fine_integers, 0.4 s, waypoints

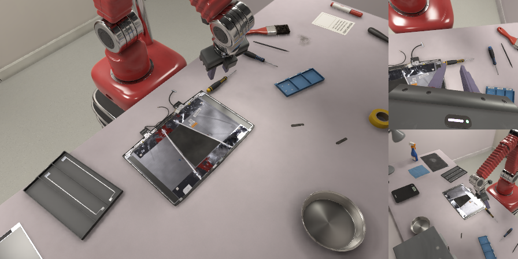R 381 104 106, -34 25 -90, 36 92 12, 44. Camera 798 -412 720, -43 39 -82, 74 67 -6
38136,10385,10594,-4695,-26919,-2726,4431

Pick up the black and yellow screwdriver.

37368,10164,9728,1972,-29277,-380,4431
